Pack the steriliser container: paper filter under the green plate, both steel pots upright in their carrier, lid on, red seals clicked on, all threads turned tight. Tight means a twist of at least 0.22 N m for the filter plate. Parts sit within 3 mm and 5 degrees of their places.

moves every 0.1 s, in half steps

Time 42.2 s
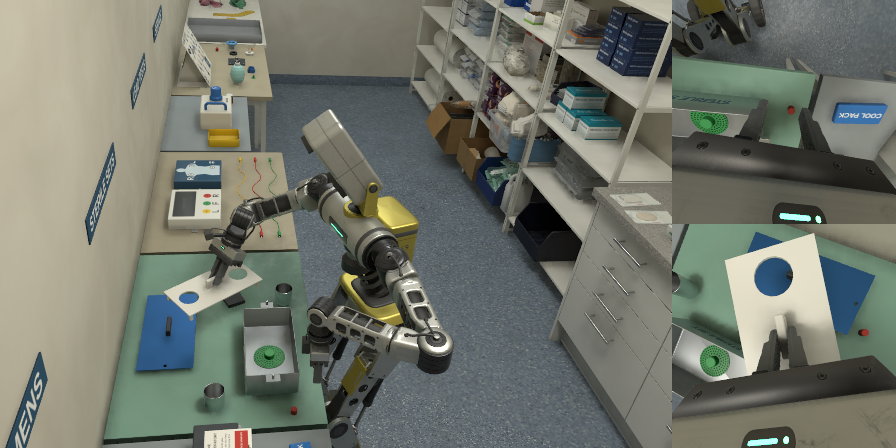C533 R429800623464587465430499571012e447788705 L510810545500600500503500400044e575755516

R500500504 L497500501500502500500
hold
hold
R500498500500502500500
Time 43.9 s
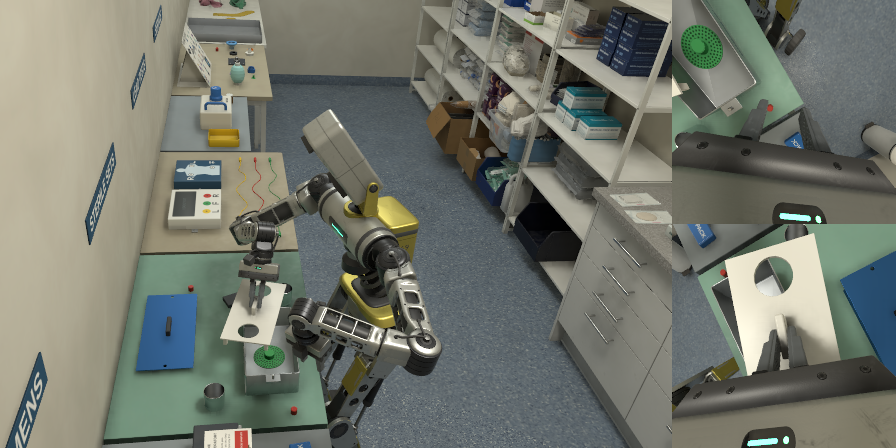C533 R465798593496587450400499506012e446788678 L506797541514596524584501446044e568755514

R565524451500462500500 L471488480518432492500
R537522472498476499500e517514474 L470492477519432495500
R515512489498488499500e510512491 L468494478519430497500
L466494478520430499500
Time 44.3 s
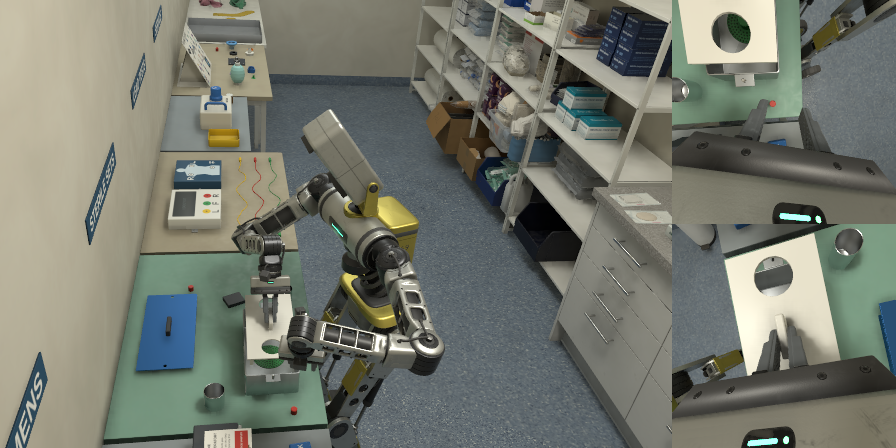C533 R475803586507586450401500486012e449791672 L499795537502591542600500495044e570755515

L465496475520432504500
L464500473519432506500
R500500500 L464500473519430507500
L464500471518430509500
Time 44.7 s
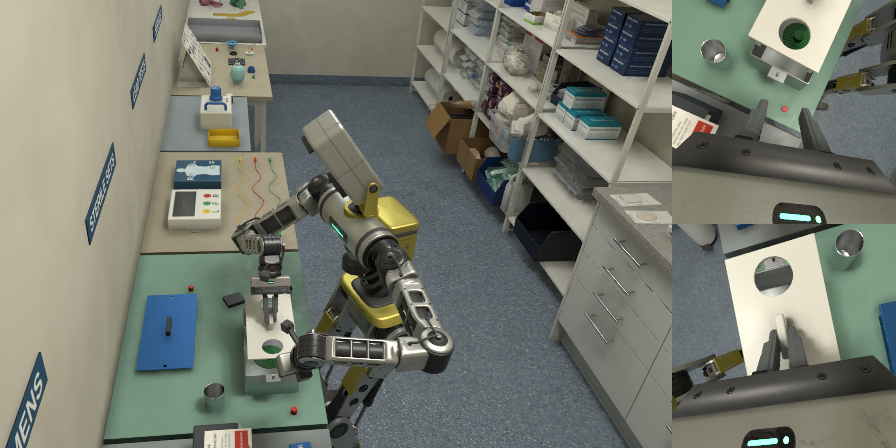C533 R475803586507586450401500486012e449791672 L492795531476584549590500544044e576754516

L463500468515432510500
L463502468514432512500
L464502466513430516500
L465502464510430517500
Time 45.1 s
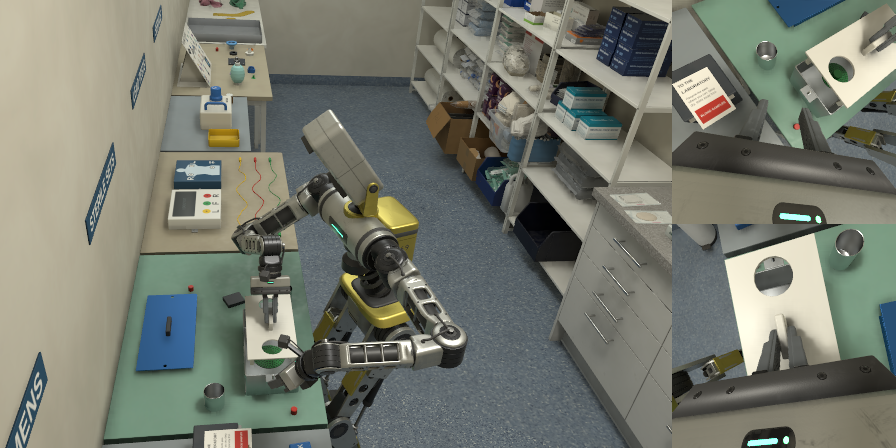C533 R475803586507586450401500486012e449791672 L484795524446575537556500583044e584751518

L464500462508430518500
L465498463505434519500
L477496471504448517500
L486494481502466512500
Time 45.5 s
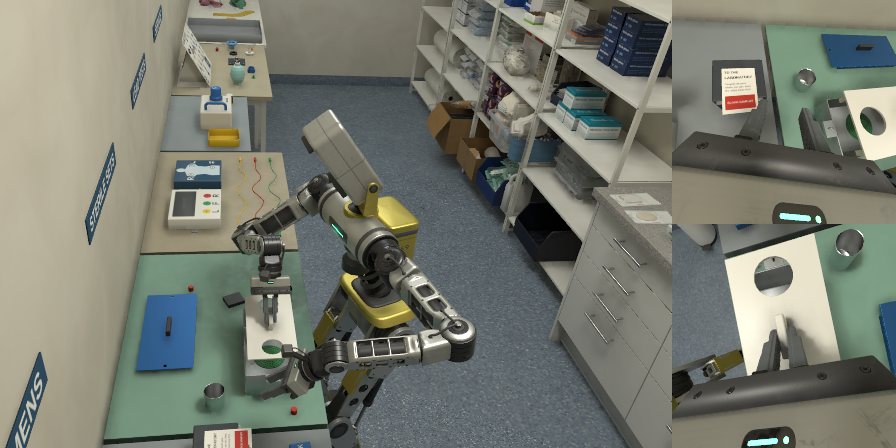C533 R475803586507586450401500486012e449791672 L477795517425566511514500599044e589749520

L493498491500484504500
hold
hold
hold
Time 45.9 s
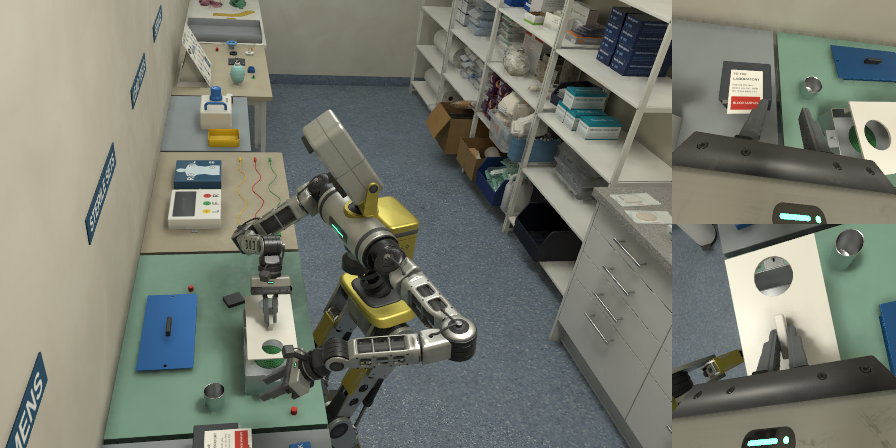C533 R475803586507586450401500486012e449791672 L476795516424564505507500600044e589748520

R499528502501500498500
R499556502
R499562502
R499546502
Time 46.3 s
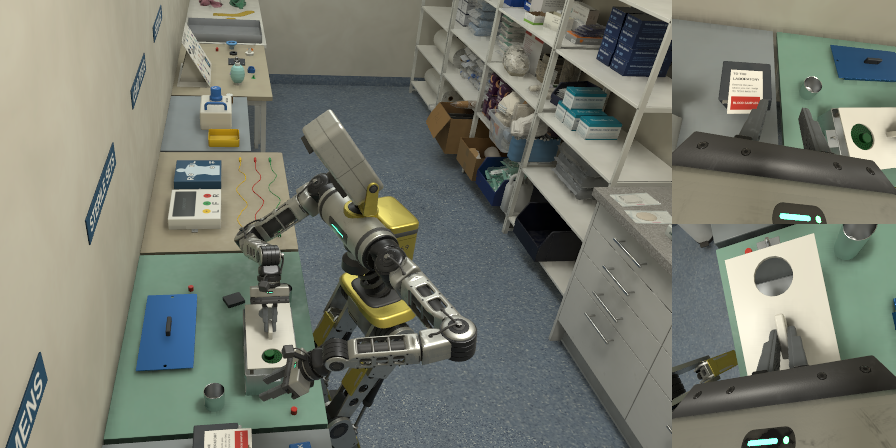C533 R475813586508586450401500486012e451795676 L476795516424564505507500600044e589748520

R500538500
R500536500
R500540500
R499542502
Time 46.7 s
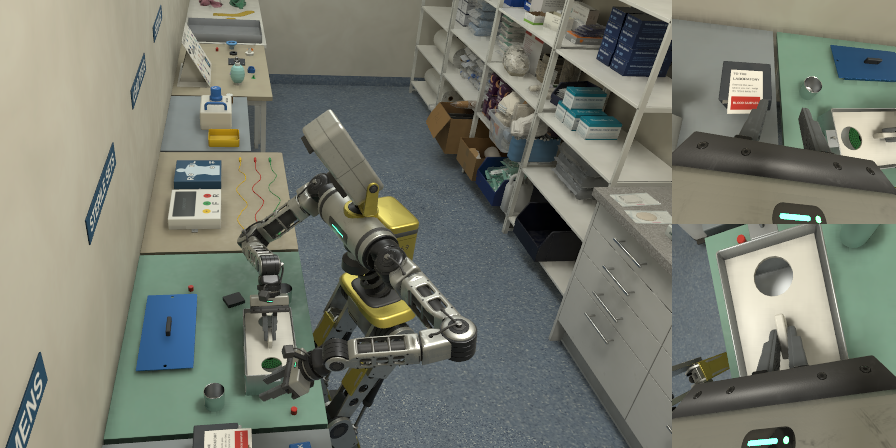C533 R475821586507586450401500486012e453798679 L476795516424564505507500600044e589748520

R500544500
R502544501
R499528502
hold
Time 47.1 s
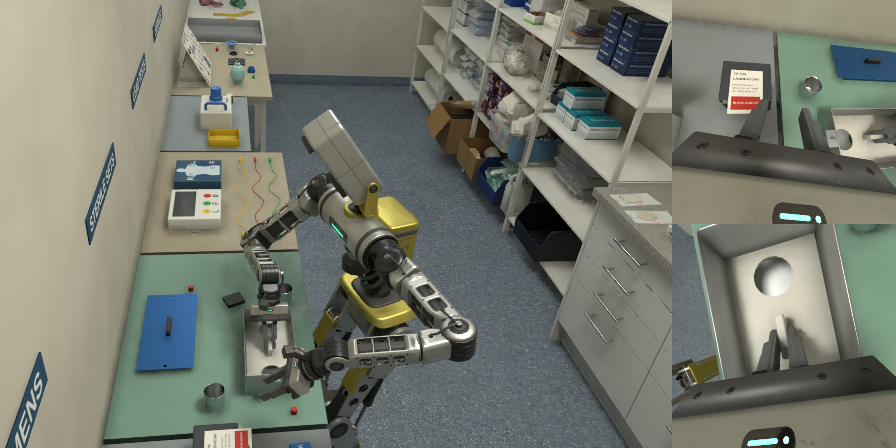C533 R475829586507586450401500486012e455800681 L476795516424564505507500600044e589748520

hold
L483496510500510496500
L463496524499522491505
L442512537498534488500e425536472
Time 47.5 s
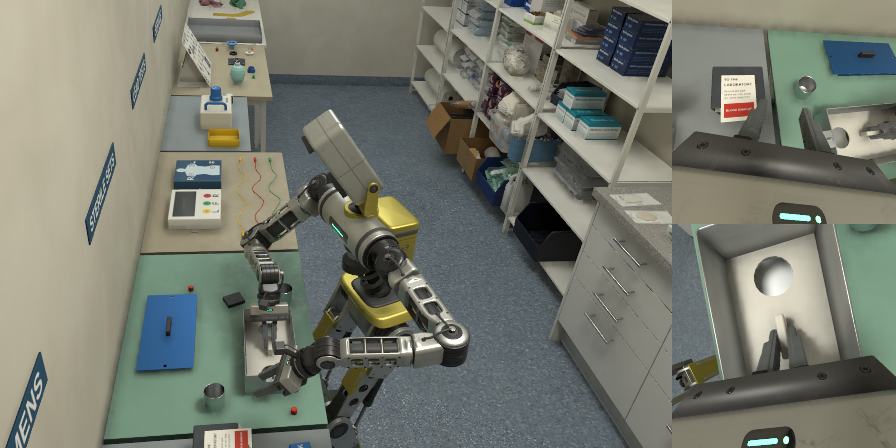C533 R475829586507586450401500486012e455800681 L471794519427567513518500598050e585751518

L433532544497542486518
L429544547493546484500
L431554548493546484515
L435558545491544484500
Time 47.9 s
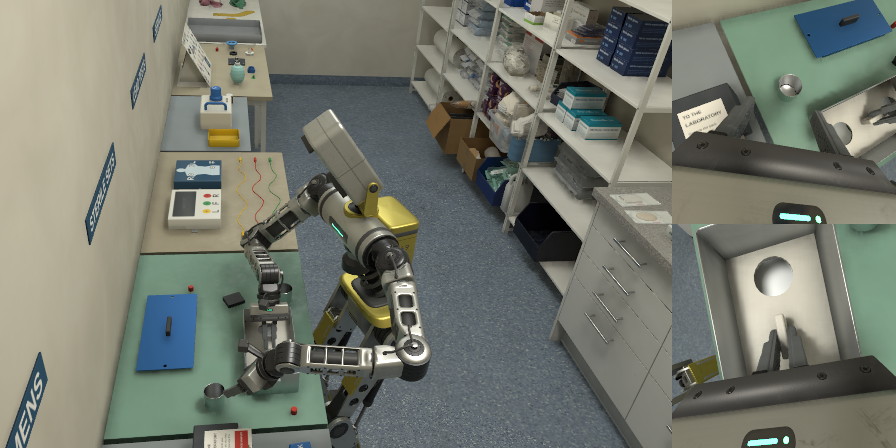C533 R475829586507586450401500486012e455800681 L457804529443576532549500587079e563760514

L438560542491544486511
L441562541488546487500
L447564537489544489500
L463552528490534492500
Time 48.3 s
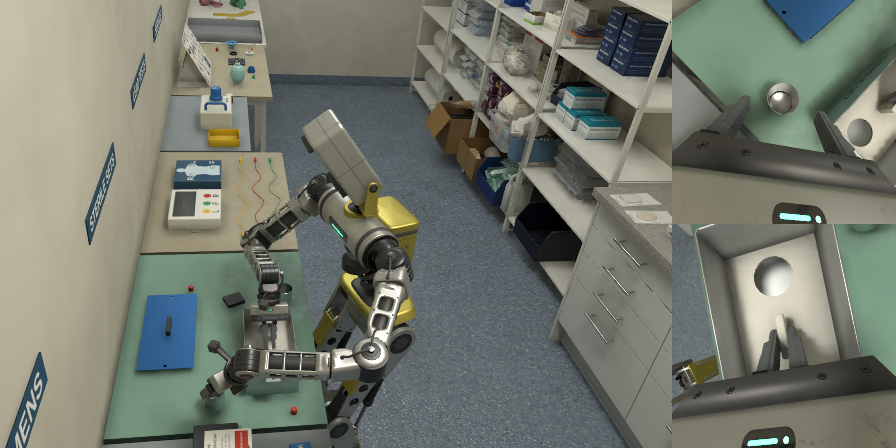C533 R475829586507586450401500486012e455800681 L445818537463583542574500567090e539767518

L481534516493520495500
L491516505496510499500
L497506501498502499500
hold
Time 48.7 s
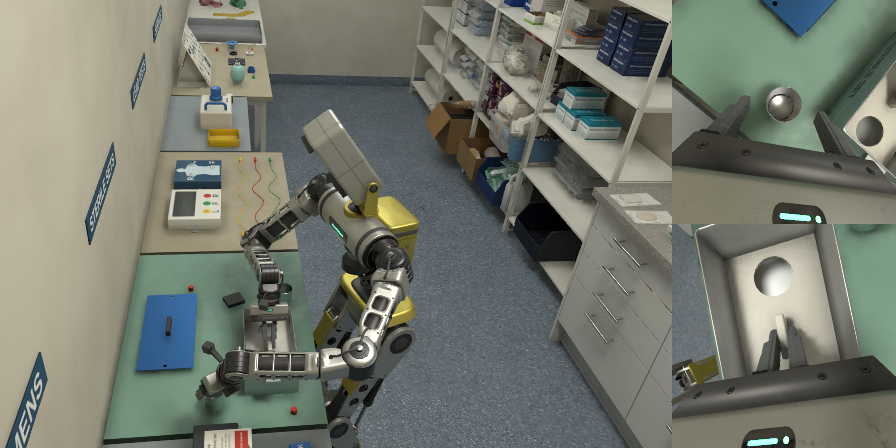C533 R475829586507586450401500486012e455800681 L443821539467585542579500562090e533769521

hold
hold
R500500500500500500522 L496518505500500500497
L494534510500500500483
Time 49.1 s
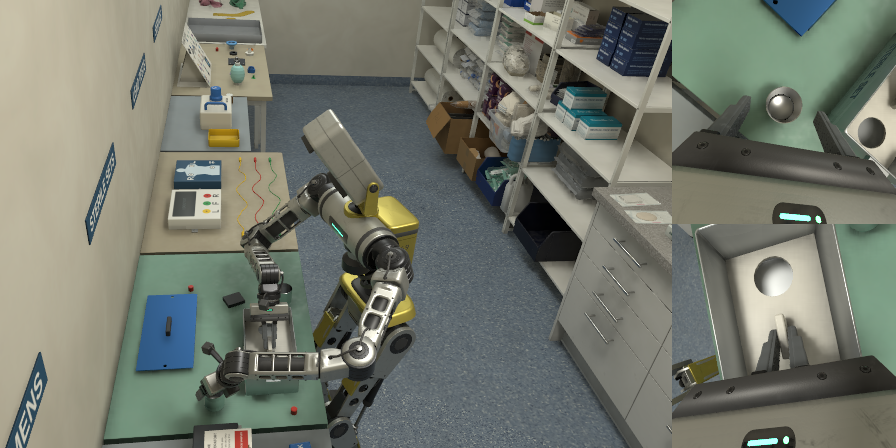C533 R475829586507586450401500486029e455800681 L443823539467585542579500562075e533770521

L492538514
L492528510500500500492
L495520507
L497512503
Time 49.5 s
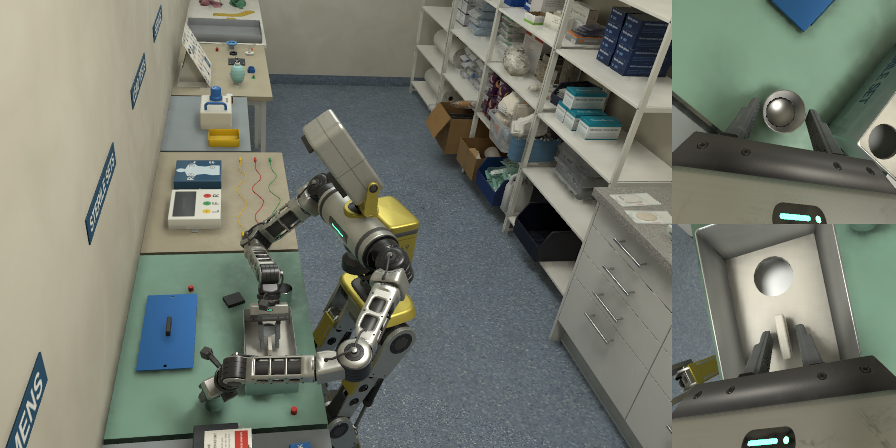C533 R475829586507586450401500486034e455800681 L441829541467585542579500562065e531772523

L499506502
hold
hold
hold
L500500500500500500494
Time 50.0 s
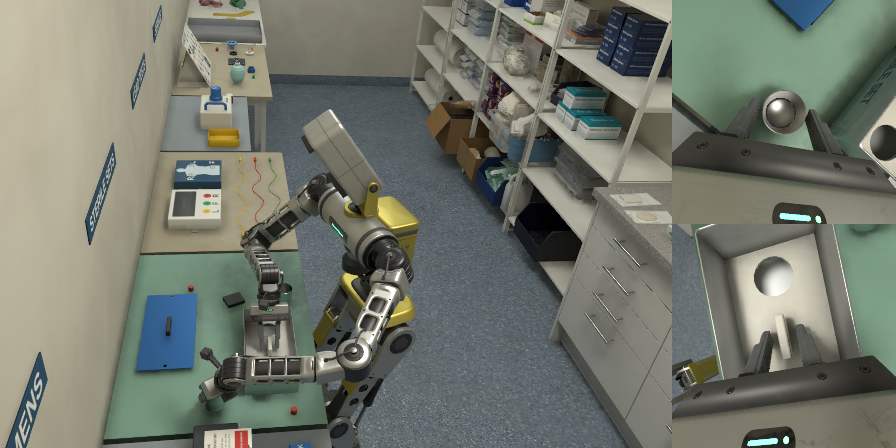C533 R475829586507586450401500486034e455800681 L441829541467585542579500562065e530773523

hold
L500500500500500500494
hold
L500500500500500500494
hold
R500492500 L500494500
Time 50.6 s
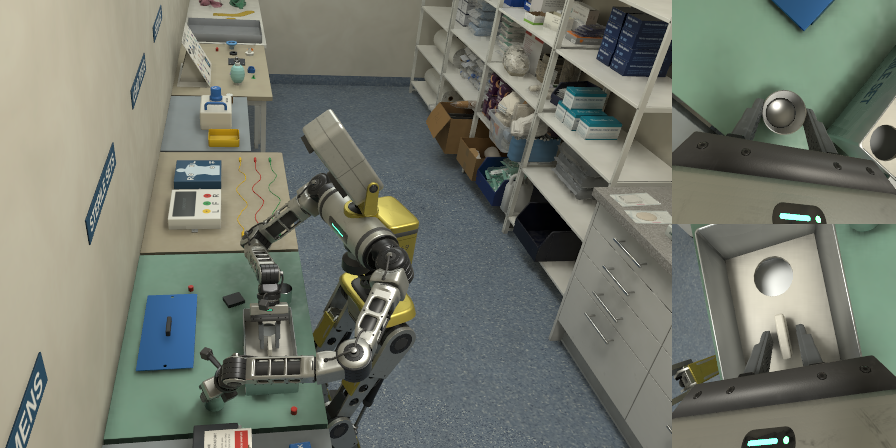C533 R475829586507586450401500486034e455800681 L441829541467585542579500562055e530773523

R500476500 L500480500
R500456500 L504450501500502500500
R502438501 L509416506500506500500
R482434508498500499500 L522398515500510500500e518456481
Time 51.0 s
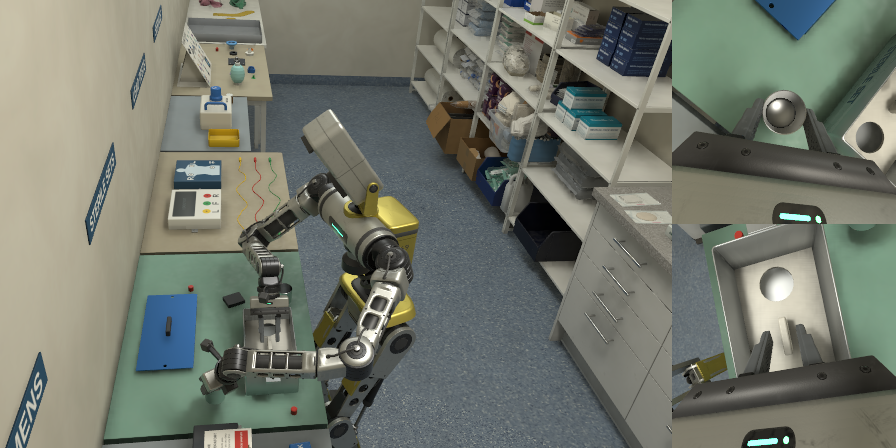C533 R475820586507586450401500486034e453797679 L442819542468585542580500560055e532769521

R451442519494500498500 L541400527500512500500e530454478
R422460529492500499500 L560418539500512500500
R411476534490500498500 L577438550500512500500
R407490534488500497503 L587462556502512501500
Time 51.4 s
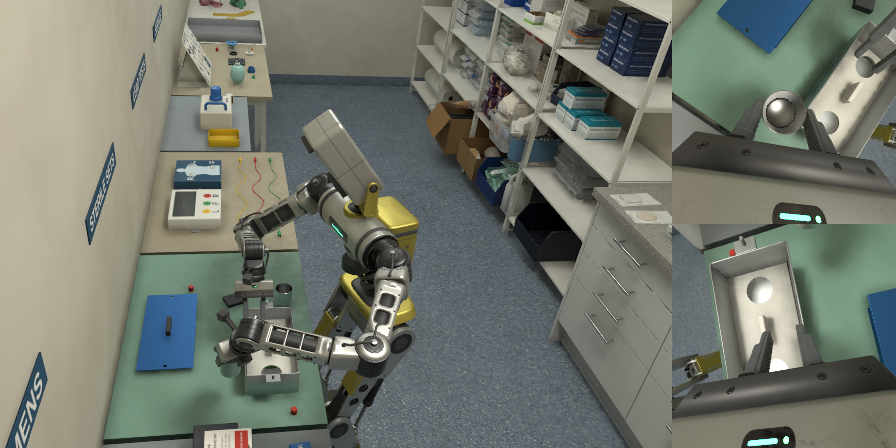C533 R461811592508584446401501486034e448792688 L454801550471585544584501554055e541761516

R406500536487500499500 L594484561503512499500
R406506536489500500504 L594510561501512498500
R408508536489500500500 L590530560501510498500
R409512535490500498503 L570554545503508499500
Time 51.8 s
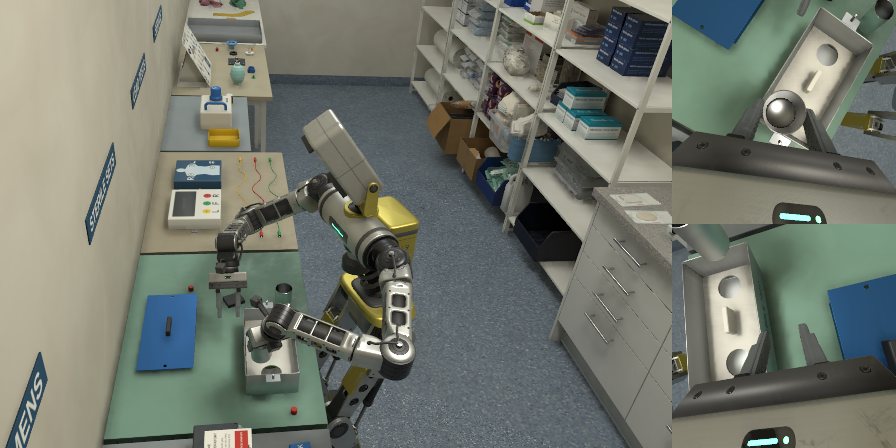C533 R441811599509578439401500486041e448790700 L473802562475585546588500547055e555760514

R407514534488500497500 L536576523503506499500
R407518534488500497504 L512578507
R407520534489500500500 L501558503
R409520535489500500503e504504501 L500530500
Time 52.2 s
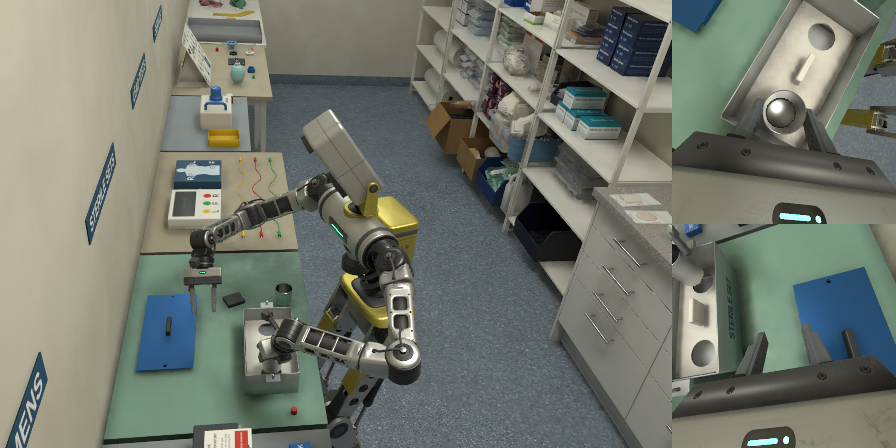C533 R421815606511573432401501485048e449789706 L478816565477584548590499544055e558764515

R409524533489500500500 L500512500
R411530529489500500500
R410532526489500500500
R425532520492500499500
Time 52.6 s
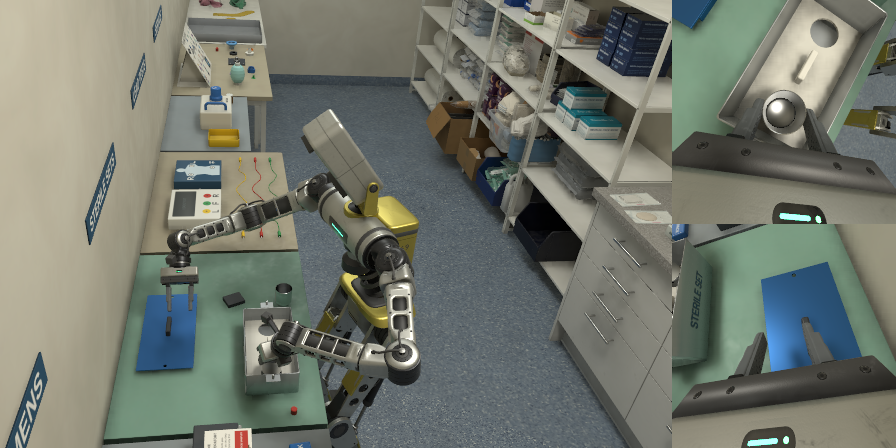C533 R402821613512567427401501485051e448790702 L478818565477585548590499544055e558765515

R451528509494502500500
R476520501
R491510501499500502500
hold
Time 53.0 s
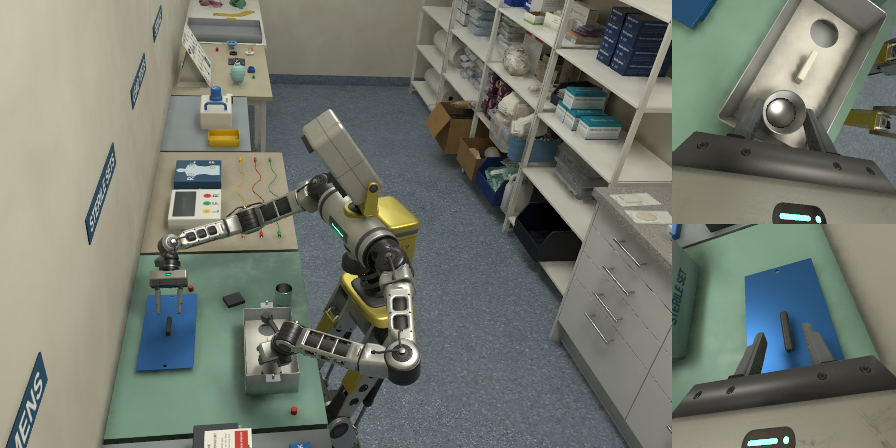C533 R395825614511565425401500485051e447790698 L478818565477585548590499544055e558765515

hold
R500500500
hold
hold
L501512498499500502500
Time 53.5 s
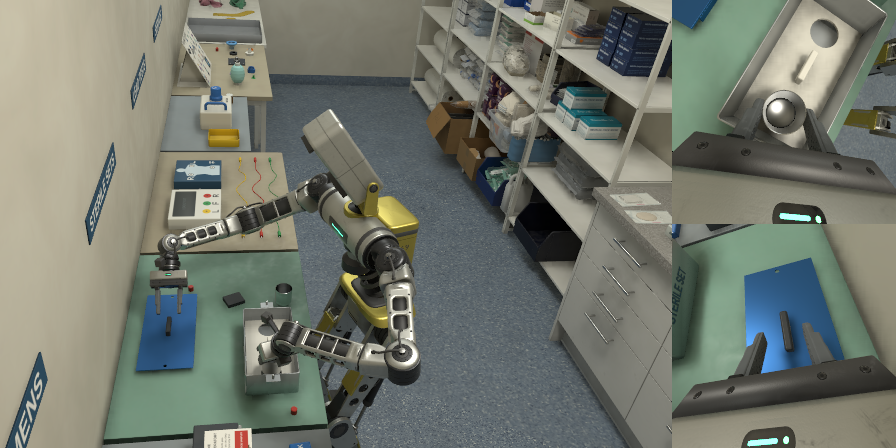C533 R395825614511565425401500485051e447790698 L478818565476585548590500544055e558765515

L499524497
L499530497501500503500
L500530500
L500532500
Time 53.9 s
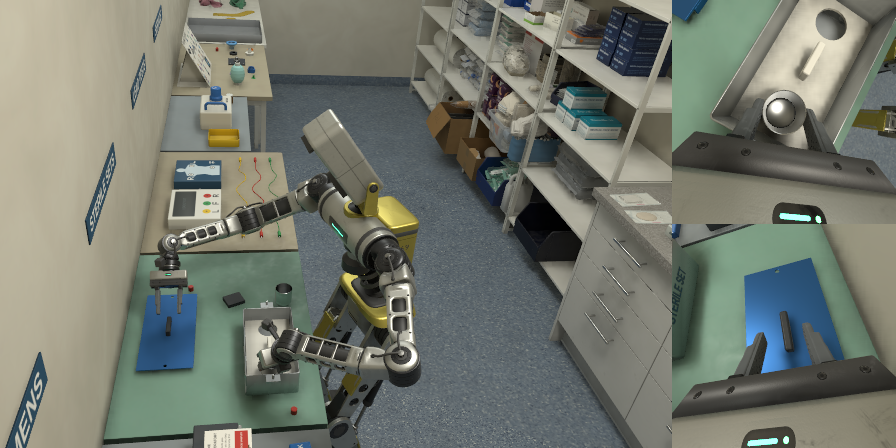C533 R395825614511565425401500485051e447790698 L478824565475584548590501544055e559767515

L501534498e496504500
L501522498
hold
hold
hold
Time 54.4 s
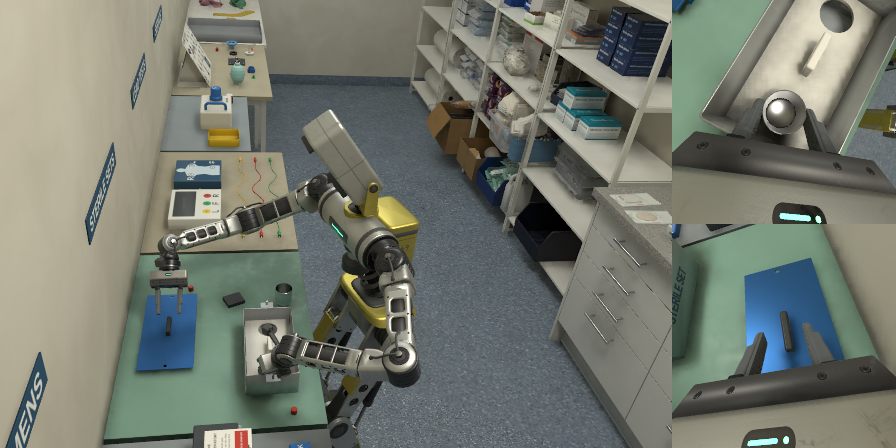C533 R395825614511565425401500485051e447790698 L478828565475584548590501544055e558767515

L500500500500500500515
hold
hold
L500498500
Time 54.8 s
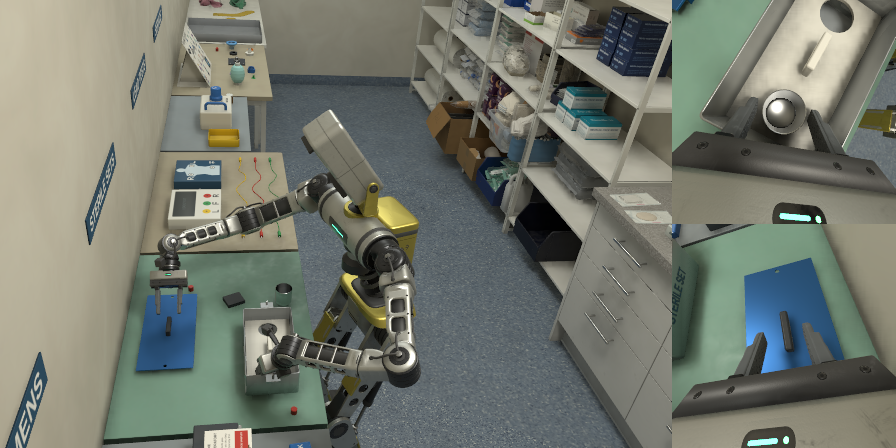C533 R395825614511565425401500485051e447790698 L478828565475584548590501544070e558767515

L500484500
L500468500
L500448500
L500436506
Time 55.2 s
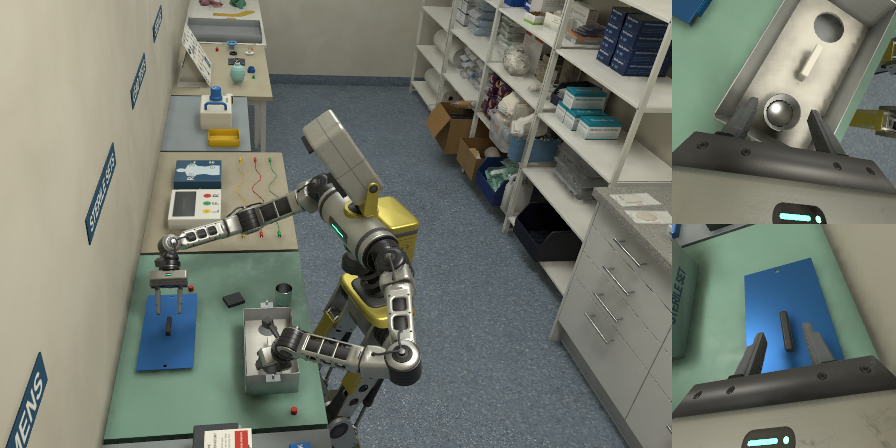C533 R395825614511565425401500485051e447790698 L478820565475584548590501544070e559765515

L502442539500504500500
L504454577500508500500
L506466599500510500500
L506474604500512500503
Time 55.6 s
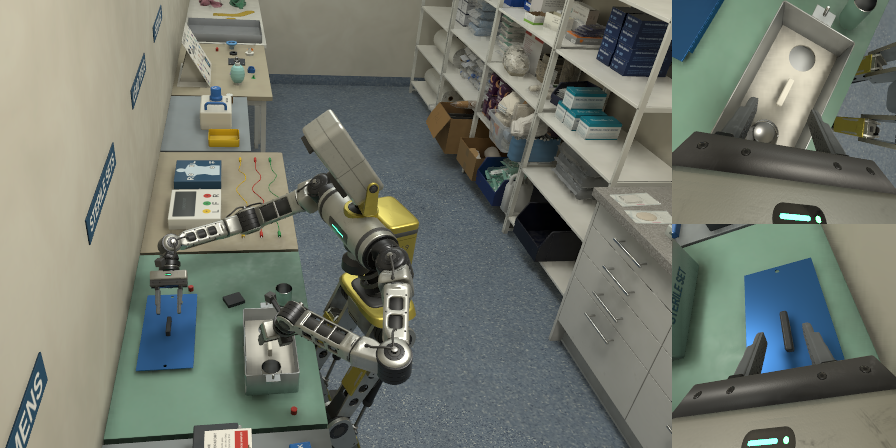C533 R395825614511565425401500485051e447790698 L479811581478584549592501539071e553765515

L506480604500512500500
L506484604500510500504
L506486604500510500500e414508526
L506488604500510500504
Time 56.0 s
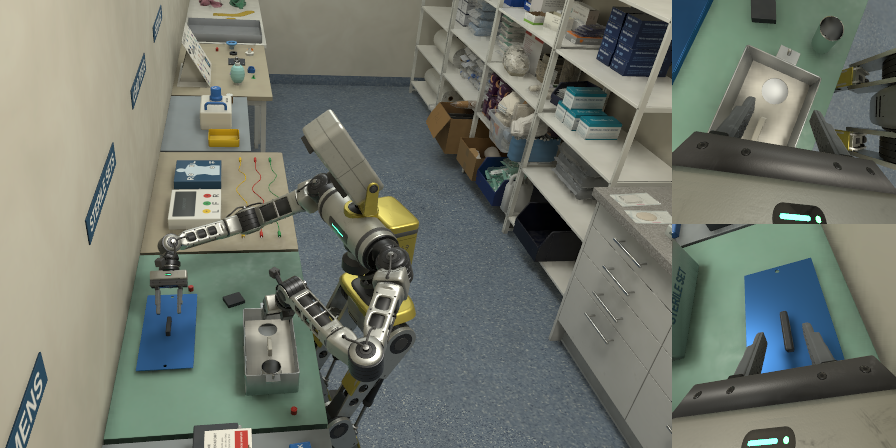C533 R395825614511565425401500485051e447790698 L480807603482584550595501532081e537767519

L506494604500510500500
L505498605500510500504
L505502605501510498500
L504506603501510498504
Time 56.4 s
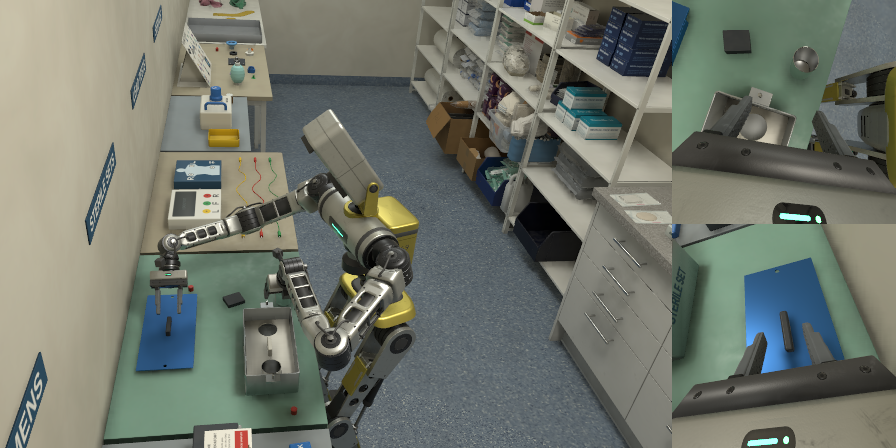C533 R395825614511565425401500485051e447790698 L481807626486585552597500525089e517771529

L505516601500510500500
L505524601500510500500
L504542592500510500500
L503554579500510500500
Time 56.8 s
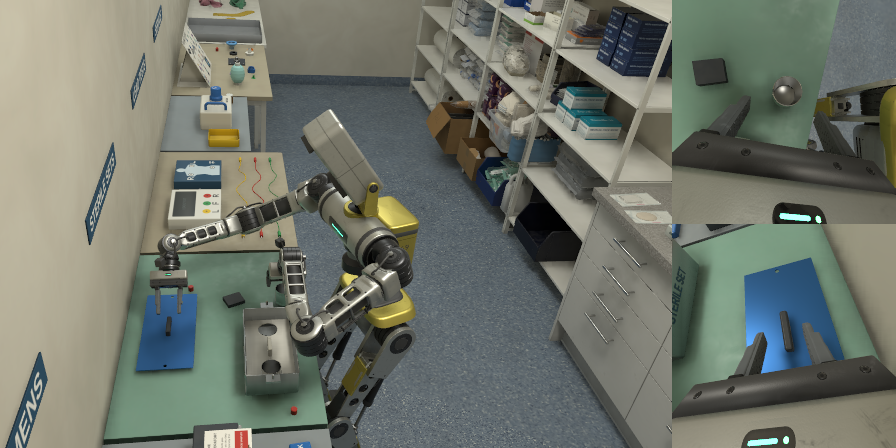C533 R395825614511565425401500485051e447790698 L481814646491585552598500517089e503776546

L502552550500508500500
L500540522
L500522504
hold
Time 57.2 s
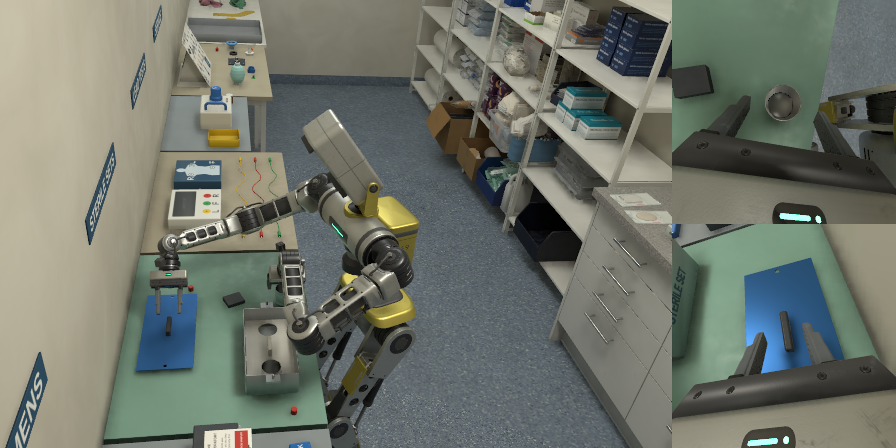C533 R395825614511565425401500485051e447790698 L482821651492585552599500515089e501781552

L500500500
L500500500500502500500
hold
hold
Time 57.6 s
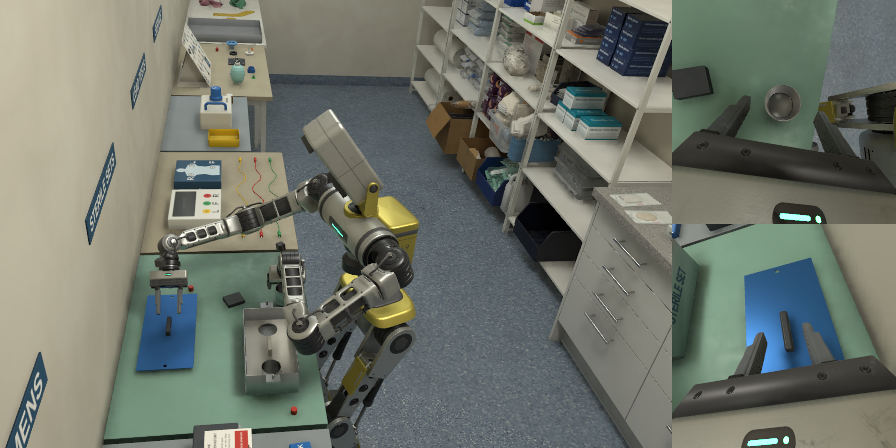C533 R395825614511565425401500485051e447790698 L482821651492585552599500514089e501781552

L495516507500498500497
L495530513500498500484
L497534514
L497526512502500501492
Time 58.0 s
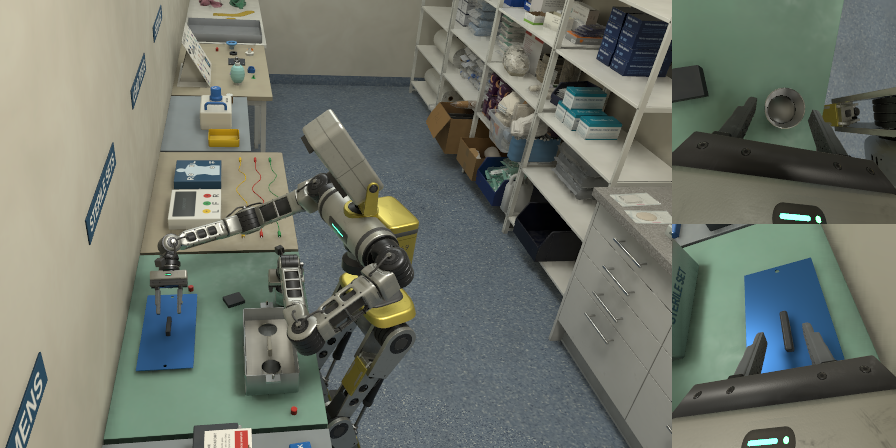C533 R395825614511565425401500485051e447790698 L481827653492585552599500515066e501784554

L499518508e500504506
L499514504500500500500
hold
hold
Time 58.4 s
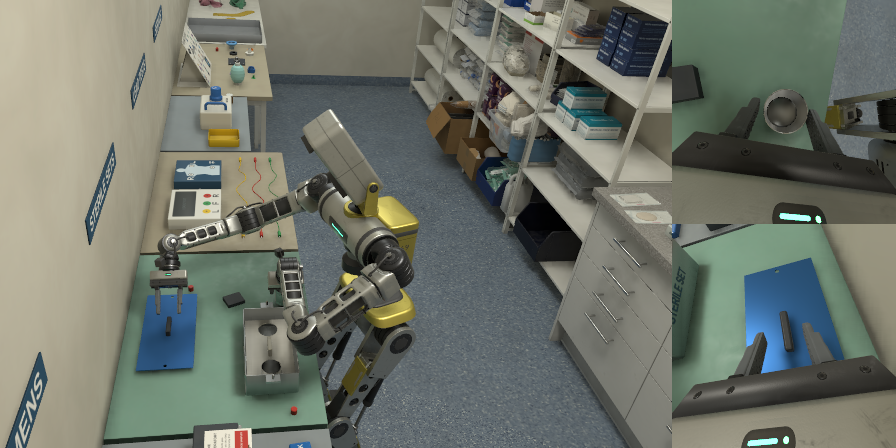C533 R395825614511565425401500485051e447790698 L481829654492585553599500515065e501784555

hold
L500500500500500500494
hold
L500500500500500500494
L500500500500500500494
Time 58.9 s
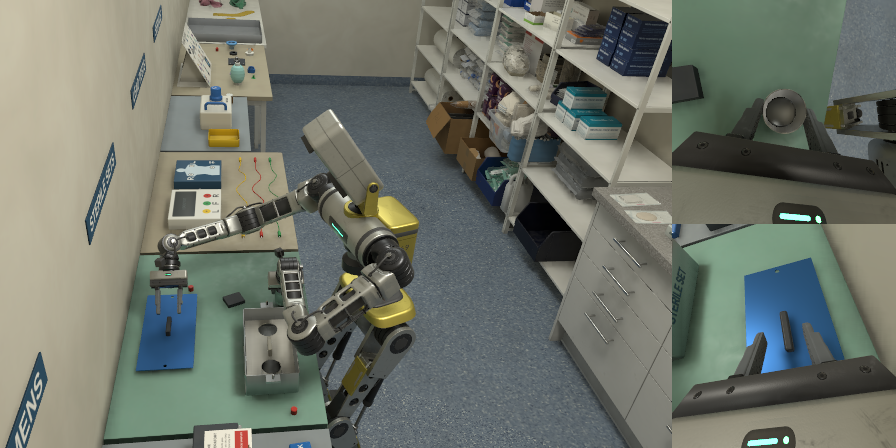C533 R395825614511565425401500485051e447790698 L481829654492585553599500515056e501784555

L500500500500500500494
hold
L500492500
L500480500
L499454497
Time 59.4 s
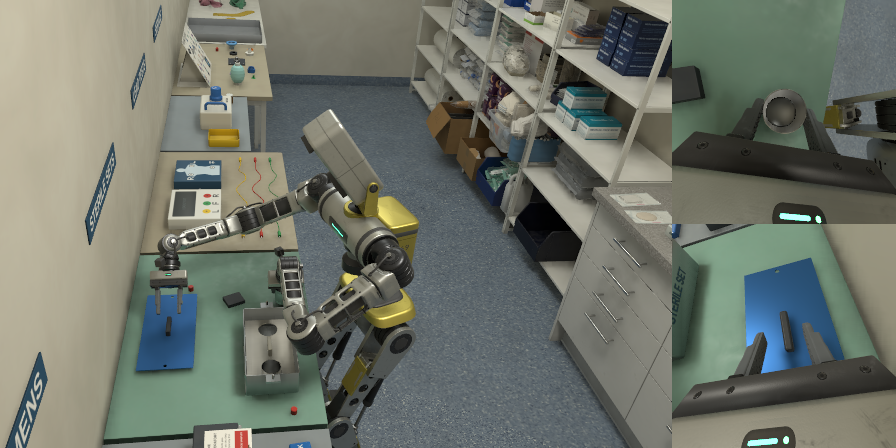C533 R395825614511565425401500485051e447790698 L481827654492585553599500515056e501784555

L499424493
L496408479
L493410463
L489422446
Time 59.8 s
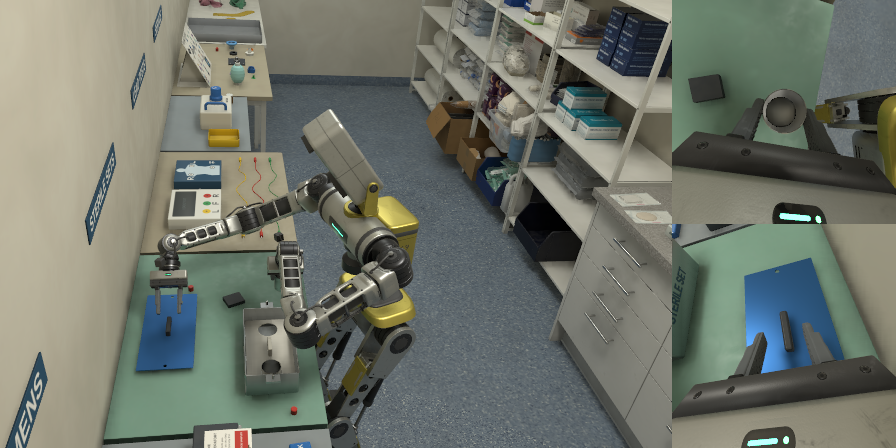C533 R395825614511565425401500485051e447790698 L480810650492585553599500515056e498775551

L485436429
L481454417
L481472408
L479488406
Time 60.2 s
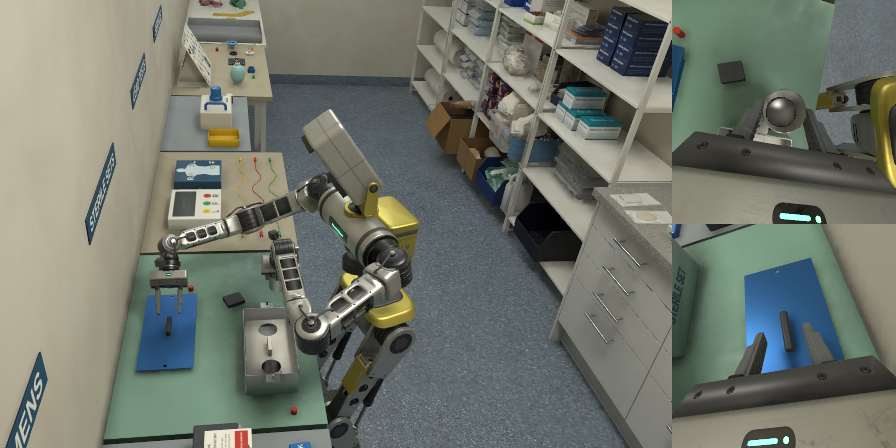C533 R395825614511565425401500485051e447790698 L476800633492585553599500515056e506768538

L478504403
L479522408
L482540415
L488558439
